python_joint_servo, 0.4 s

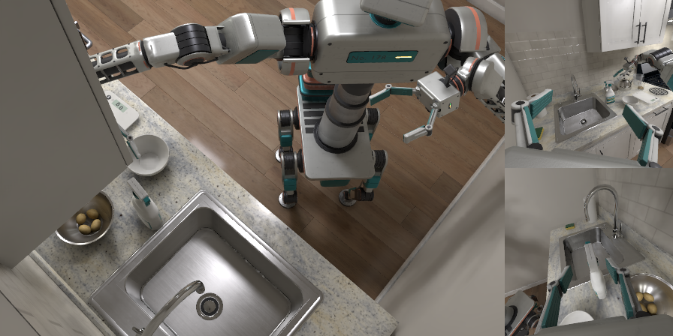R joints 144 48 111 50 27 130 -161, 444 -777 296, 70 49 -52, 56 -83 -2, 76. L joints 89 24 -47 125 -133 69 2, 437 -84 486, 39 -91 -15, -89 -33 -32, 144. Torso joints 306. Camera 1036 -495 1549, -41 6 -91, 5 100 4
right.servo_j([2.517, 0.832, 1.931, 0.874, 0.463, 2.266, -2.818])
right.gripper.move(0.076)
left.servo_j([1.554, 0.422, -0.814, 2.180, -2.317, 1.203, 0.039])
left.gripper.move(0.144)
torso.move(0.306)

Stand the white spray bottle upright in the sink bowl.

right.servo_j([2.420, 0.940, 2.046, 0.636, 0.427, 2.342, -2.787])
left.servo_j([1.554, 0.422, -0.814, 2.179, -2.316, 1.202, 0.038])
